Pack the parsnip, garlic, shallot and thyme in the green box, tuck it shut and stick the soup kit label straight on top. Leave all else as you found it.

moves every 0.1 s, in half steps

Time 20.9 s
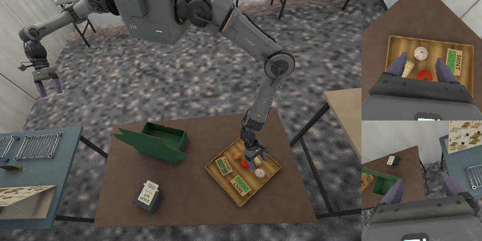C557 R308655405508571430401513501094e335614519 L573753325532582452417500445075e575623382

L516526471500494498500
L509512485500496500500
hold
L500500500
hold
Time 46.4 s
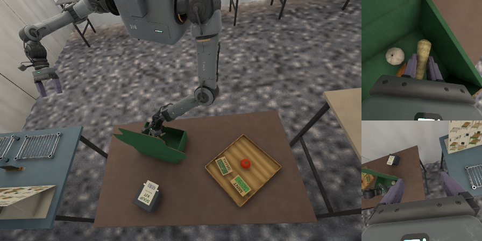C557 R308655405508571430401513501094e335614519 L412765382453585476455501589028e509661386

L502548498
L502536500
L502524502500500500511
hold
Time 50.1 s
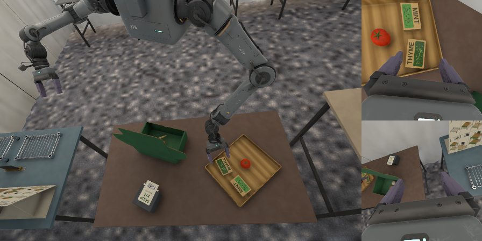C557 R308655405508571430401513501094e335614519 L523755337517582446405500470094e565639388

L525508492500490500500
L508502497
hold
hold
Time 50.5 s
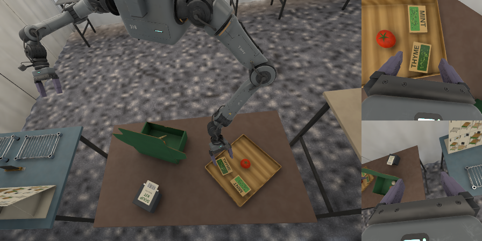C557 R308655405508571430401513501094e335614519 L526756336520582447406500466094e565639388

L502520494502500500500
L503540488504500500495
L505554484504500502500
L507558483504500502500
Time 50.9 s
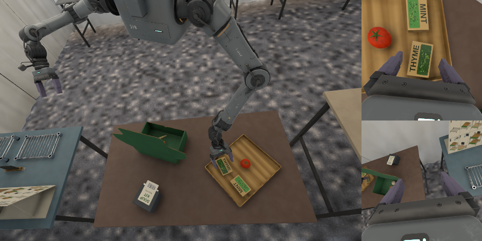C557 R308655405508571430401513501094e335614519 L527765333519584449406501466094e561644388

L505548488
L501534490502500500495
L502518496
L502504500500500500495
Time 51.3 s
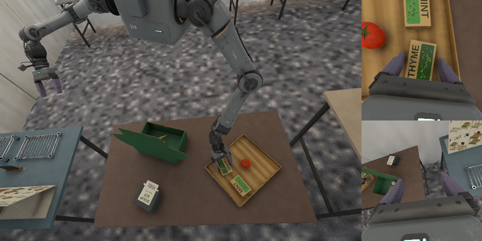C557 R308655405508571430401513501094e335614519 L528772331519584450406501466080e555648389

hold
L500500500500500500495
hold
L500500500500500500495
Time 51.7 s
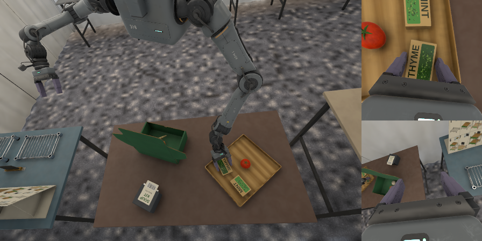C557 R308655405508571430401513501094e335614519 L528772331519584450406501466070e555648389

hold
L500500500500500500495
hold
L500496500500500500495
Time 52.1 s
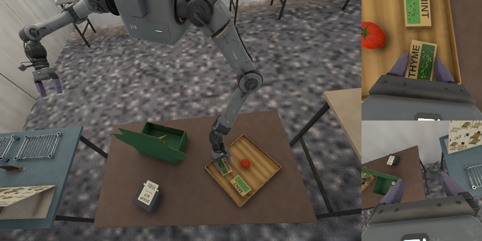C557 R308655405508571430401513501094e335614519 L528772331519584450406501466065e555648389

L498480500
L496460502500500502495
L489440509498502502504
L473428518498506502500
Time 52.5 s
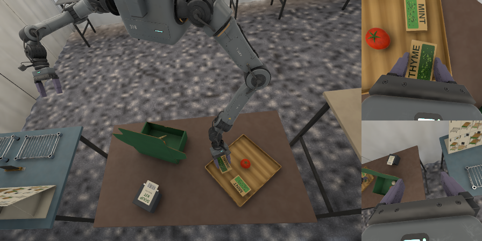C557 R308655405509571430401513501094e335614519 L526761333518584449406500467064e561643388

L448432528500510504500
L429444538501514508500
L413458545499518510500e506496506
L408470550497520510500
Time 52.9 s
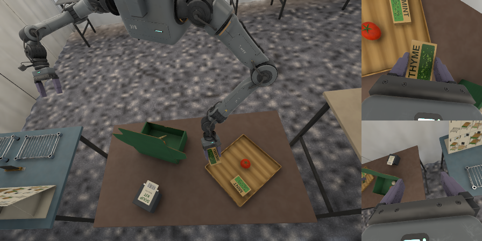C557 R308655405508571430401513501094e335614519 L510750342507585447403494478064e566638387

L404476550499520510500
R502500498500500500460 L406476550499520508500
R519496492502504496460 L408476554501520508500
R539490485506508494460 L412478559502520506500
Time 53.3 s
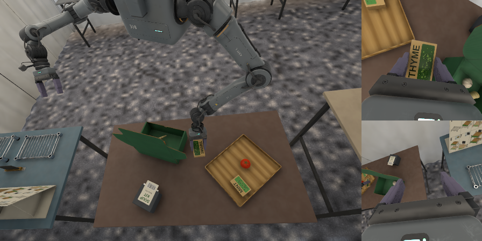C557 R311655404508572431401515503094e335614519 L490745354494585448401488493064e563642388

R564486475509514489500 L415478561504522504500
R582482467511518487500 L413480563506524504500
R593480462511518485460 L413482561506524502500
R593478462511518483460 L416484553504522500500
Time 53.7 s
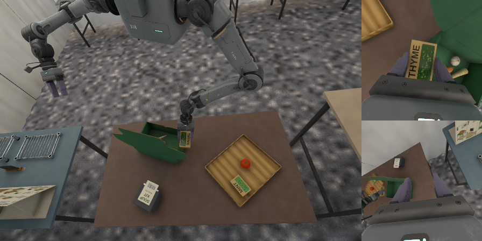C557 R329651396507576436404523517054e331610514 L471740367484587453401487510064e556647388

R572482470509516485500 L432490532502520498500
R551490482507510489500 L450498508500516498500
R541494485505508492500 L462502497498512496500
R537494487506508494500e485488469 L462502497496512496500
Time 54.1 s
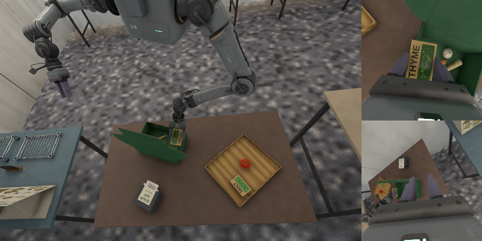C557 R340649392507579439408529527030e324597508 L460740369480587454403489521064e549651387

R535494487506508494500 L462502497498512496500
R551514480505512486500 L448510482493516493500
R568540474508518477500 L429524464489522489500
R571566480510520473500 L431548459489522491500
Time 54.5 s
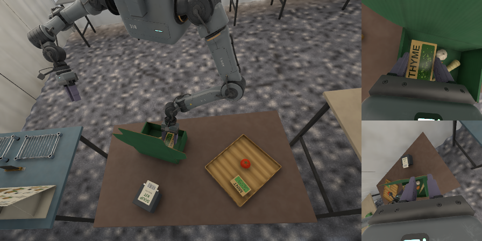C557 R352654387511581442416539538030e324609498 L446744364479585451406497535064e538655385

R560586495508522475500 L451570470493516493500
R546596522509526481500 L477586488496508496500
R535596541507528487500 L492590497
R530592548507528491500 L500578500500502500500
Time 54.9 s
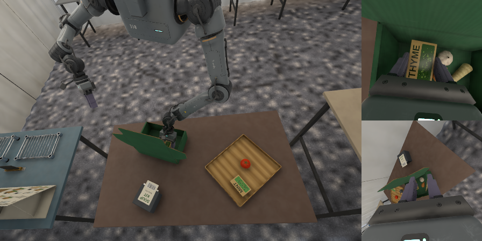C557 R362675393511583445431546556030e329620500 L442762361479584450408500540064e524660388

R526588548507528493500 L502560502
R521572538506522496500 L502544502
R517554531506516496500 L500532502500498500513
R509530517504510498500 L500518500
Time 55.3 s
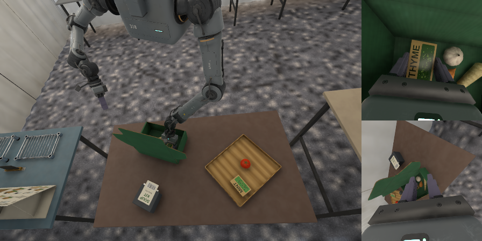C557 R366689400506585448443546568030e334623507 L442771362479584450408500540064e518662392

R502510506 L500506498500500500500
hold
L500500500
hold
hold
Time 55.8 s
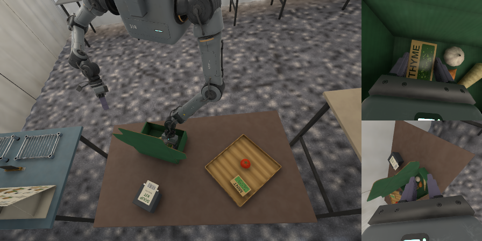C557 R366689401505585448443546569030e334624508 L442772361479584450408501540064e517663392

hold
hold
hold
R502500496502502496500 L500478500
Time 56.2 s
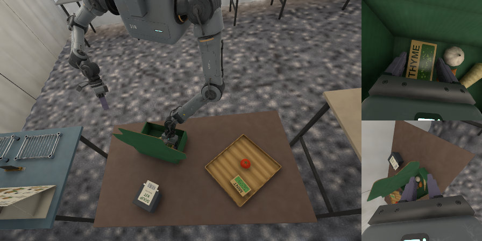C557 R366689401506585448443546569030e334624508 L442771362479584450408501540077e517663392

R504502494503506492500 L500454500
R505502490505508488500 L504430498502498502500
R503502488507510485500 L508412499504496506495
R505502486509512481500 L518408499509490513500e579478486
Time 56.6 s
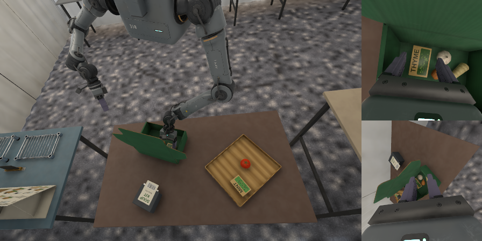C557 R367690398511586451453548574030e334627504 L443755362477585452408496538077e528659387

R505504486509512481500 L526418498516484519500
R505504488511514481500 L532442499520480520500
R505502486513514481500 L534466497520478522500
R503500486515514483500 L536480497520478524495
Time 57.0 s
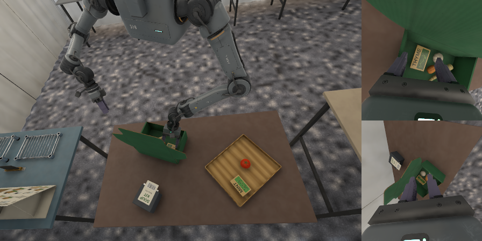C557 R368690395519588457468547582030e335631497 L450743361470587460405477521067e544654388

R501500488517514485500 L538482497522476522500
R501498488519514486500e488500449 L540478493524476520495
R499496488519514486500e482488447 L541472489524476518500
R497496490521514488500e482486449 L543464485525476516495
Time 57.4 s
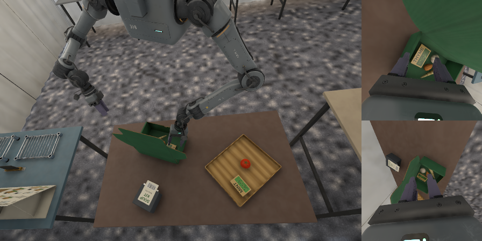C557 R368690392525591467482538591030e333631487 L459738359463588470408461499057e556648391

R499498492521514490500e484486447 L545458482527476514500
R499496490521514492500e486484447 L546452478527476512495
R495498492523512492500e488484447 L548448476529476510500
R495500490521512490500e490484449 L548448476531476508495
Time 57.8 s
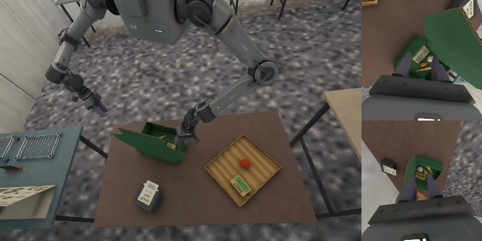C557 R368689391528594480494523597030e329628475 L469727354460590481414457473047e566639388

R499504486521514490500e492486452 L546448474531476508500
R499510484519516490500e496488454 L540450475529476508495
R498514478517518491500e499488458 L536454473529476508500
R500522474515520489500e501492462 L530460474531474508495
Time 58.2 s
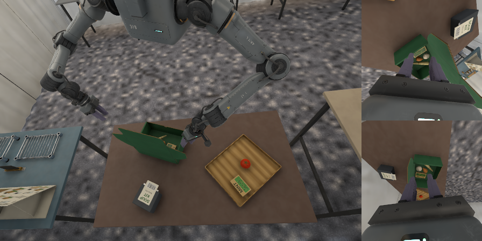C557 R367692386533594489508509599030e328625465 L478716349457590494424461449037e572629383

R499526468511520487500e503494466 L526464472531474506500
R501532466507520487500e504498472 L520470474529476506495
R499536464505522488500e504498476 L514476473529476506500
R501536466503520490500e504498478 L510482473528474504500
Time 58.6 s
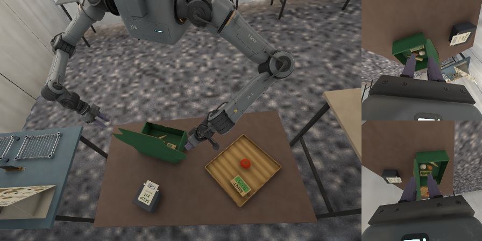C557 R368699379541590488524502597030e329625459 L482710343454589505437471428032e572625379

R501530466501518492500e504498480 L504484472528474504500
R502526472499514492500 L498492474528474504500
R500522480500510494500 L494494472528474502500
R499514490500506496500 L494496472528476502500
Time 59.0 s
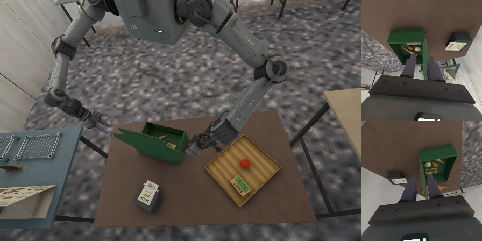C557 R368705373544588485533500594030e331625455 L481708337450585515454488412032e568628376

L492496473526478502500
L494498480520482502500
L495498486514486501500
hold
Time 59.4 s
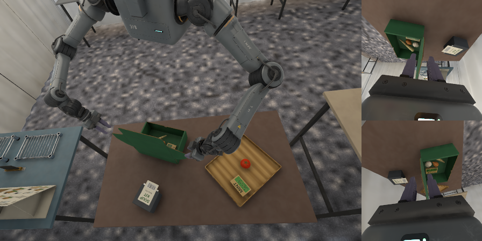C557 R368705373545588484534500594030e331626455 L480707333447582520465500406032e563631373

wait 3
L500500498
hold
R504508498 L494508500
R514526497 L484524505
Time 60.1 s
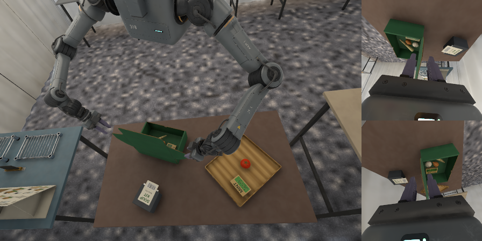C557 R368705373544588484534500594030e331626455 L480708333447582520465500406032e562631373

R522540494500500500495 L477538510500500500495
R524548494 L471544512
R523548492 L471544508
R521544492 L473540510
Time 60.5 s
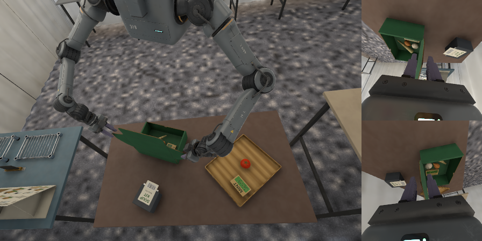C557 R373715371545588484534500594025e335631452 L474717335447582520465500406027e557637373

R516530495500500502495 L481528508500500500495
R508514499 L492514503
R502502500500502500495 L498502500498500500495
hold
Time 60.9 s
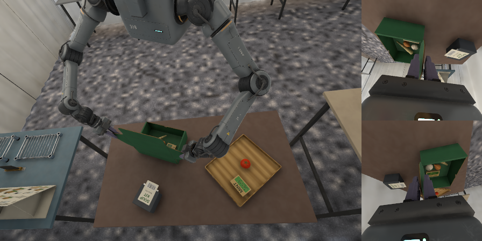C557 R375719371544588484534500594015e337633451 L471721336447582520465500406017e555639373

R498500500500500500495 L502500500500500500495
hold
R500500500500500500497 L500500500500500500497
hold
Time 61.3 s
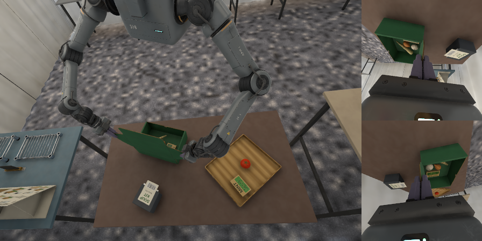C557 R375719371544588484534500594007e337633451 L472721336447582520465500406008e555639373

R500500500500500500497 L500500500500500500497
R500500500
R502500502500504500500 L500500502500496502500
R502500506500510500500 L501500508500488502500
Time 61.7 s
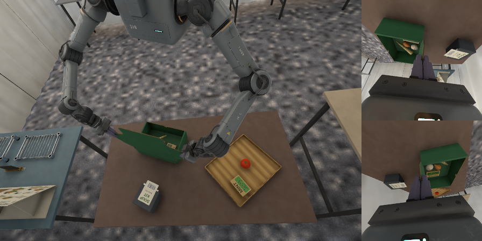C557 R375719371544588483536500593006e337633451 L472721336446582519466500406007e555639374

R505500512500518500500 L503500514502480502500
R507500515500526500500 L503500518502474502500
R509500517500532500500 L502500522500470504500
R514500519500534500500 L502500524500466504500
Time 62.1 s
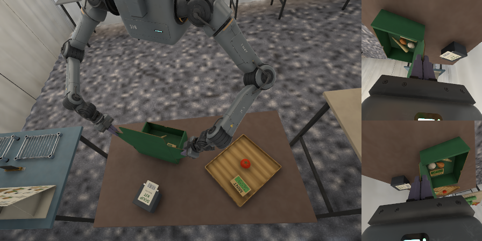C557 R376719374540588476552500585006e336635460 L472721339443581509484500401007e562639382

R516500519500536500500 L500500524500464504500
R517500517500538500500 L496500524500464506500
R519500515500536500500 L494500527500464506500
R521500514502536500500 L492500527498464504500
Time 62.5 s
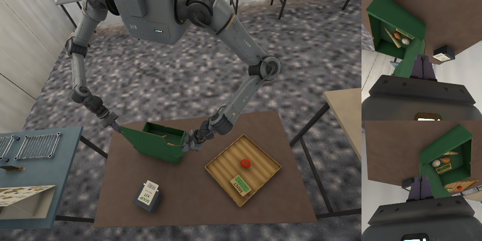C557 R379719378531589466573500568006e336637470 L473721344440580493511500401007e569639393

R523500512502536500500 L490500525498464504500
R523500512500536500500 L488498525498464506500
R523500510500536500500 L486498523498462506500
R523500510500536500500 L486500523498462504500
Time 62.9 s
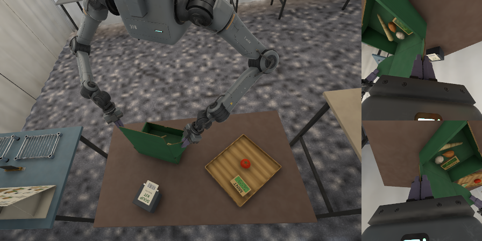C557 R383719381521589459589500545006e338639477 L471721349443578476539500408007e571641407

R525500508500536502500e513514513 L484500521498464504500
R525500506500536502500 L484500521496466504500
R526500504500536500500 L482500522496464504500
R527500506500536500500 L482502522496464506500
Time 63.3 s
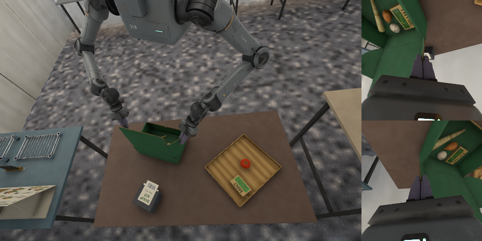C557 R388719382508589455598500519006e342643480 L469721354450576459563499422007e567646421

R526502504500536502500 L480502522494464506500
R526502504498536502500 L480502522492466505500
R526504504498534500500 L480504522492466505500
R527506506498534500500 L480506522492466505500
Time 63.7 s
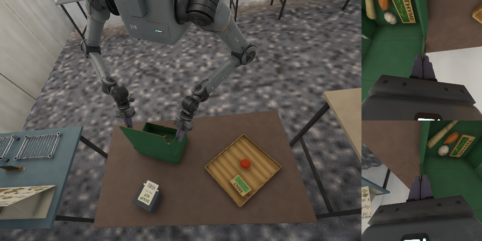C557 R393720384496589454600501492006e348648481 L465721358461573444581499442007e557652437

R529508506498534500500 L480508524491466507500
R529512510496534500500 L482512528487468509500
R529518516494528500500 L486520531483472509500
R526528522490522501500 L491528535477476512500
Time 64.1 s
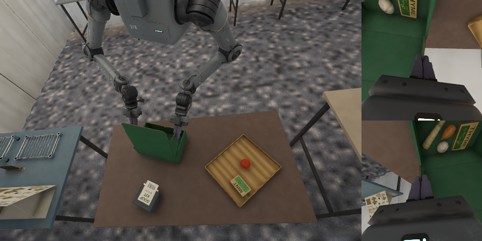C557 R400722386485587454595500468006e350650477 L462723363472564428593500464007e543655450

R520536528488516501500 L497538536473484512500
R515546533486506503500e496494452 L503548538471494512500
R513550533486500505500 L507552534469500513500
R508550527486498505500 L504554528469502511500
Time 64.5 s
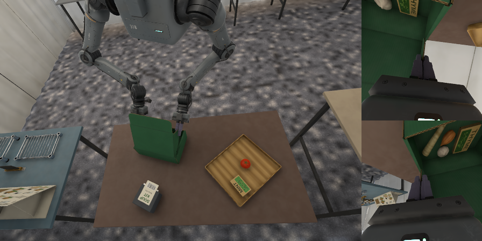C557 R403732393480582446592498461006e349649467 L464732370473542414596502471007e536655455

R508544521488500503517 L502548520475502510500
R505532514490500503500 L499538512481502508500
R505520508 L498526506488502503500
L496516502
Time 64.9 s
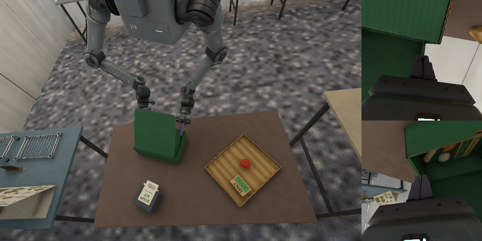C557 R405739396478577440592497462006e354653466 L465739374470526408595503470007e527658454

R500500502500500500500 L496508500502502500500
hold
hold
hold
hold
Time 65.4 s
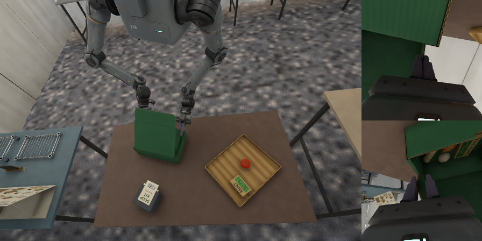C557 R405740397478577440592497462024e354653466 L465739374470526408595503470007e527658454

R501484512
R502466526
R493450539502506496500e479486508
R483442541501514492536e473482512
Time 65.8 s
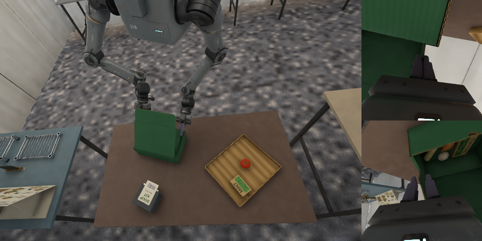C557 R405733402478578441592495460023e351651468 L465739374470526408595503470007e527658454

R467442533501522490500e470478520
R454446524501528486500e466472527
R447448518501532484500e462470531
R449448514501534482500e464470531
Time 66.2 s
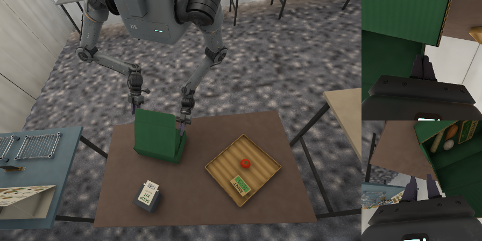C557 R396721408476581446581487443034e344645473 L465739374470526408595503470007e527658453

R460450507503534482500e470472526
R468452497503534484500e478476520
R479456486501532484500e487486513
R490458477501532484500e497498512
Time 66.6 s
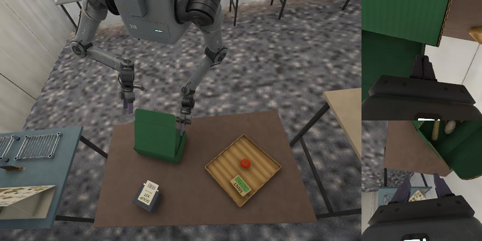C557 R389710408474585454562478425059e339640478 L465739374470526408595503470007e527658453

R501460466503532482500e517514509
R510462455503534482500
R520466450503532482500
R528470448503532482500
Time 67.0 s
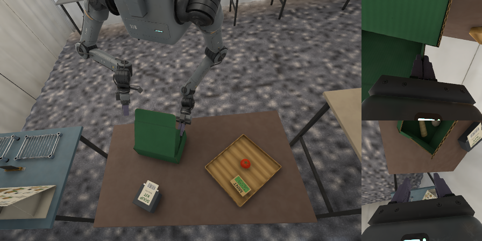C557 R391701399476589462538472412059e344646477 L465739374470526408595503470007e527658453

R536476449503532484500
R542480452503532482500
R551488458502532480500
R561494463504530480500
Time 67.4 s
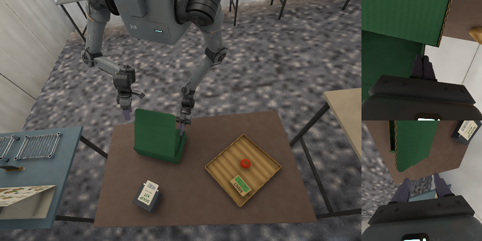C557 R400697389480593469511471405059e353652464 L465739374470526408595503470007e527658453

R567500465504530480500
R570504466504530480500
R572506470504528480500
R568504472502526480500
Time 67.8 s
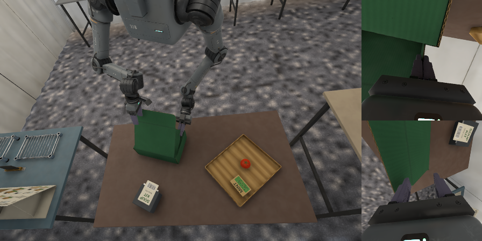C557 R416698381489596476485475405059e367658454 L465739374470526408595503469007e527658453

R554504478503520484500e552514474
R537504483501514490500e536506479
R517502491500508496500e519504492
Re506502502
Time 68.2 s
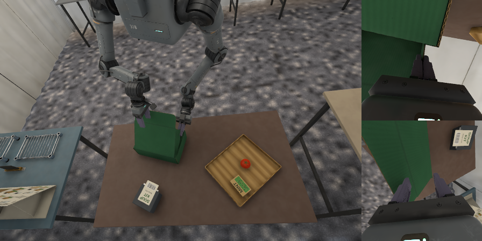C557 R424699377495597478471477407059e376660450 L465739374470526408595503469007e527658453

hold
hold
R499508512
R500516524
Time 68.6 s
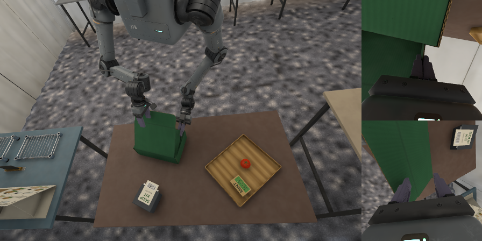C557 R424700379495597478471477407059e376660451 L464739374470526408595503469007e527658453

R505524532
R507528532e505512540
R508534529
R508540525500500500500
